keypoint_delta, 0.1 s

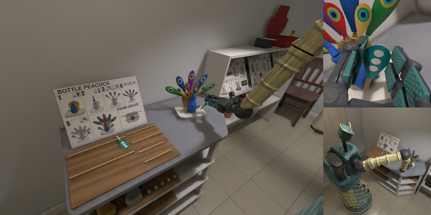R 336 463 826, -42 26 87, 68 72 11, 40. Base. Camera 1376, 2 54 84, 100 -4 0

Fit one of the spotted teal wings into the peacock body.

R519516525524470512505465512
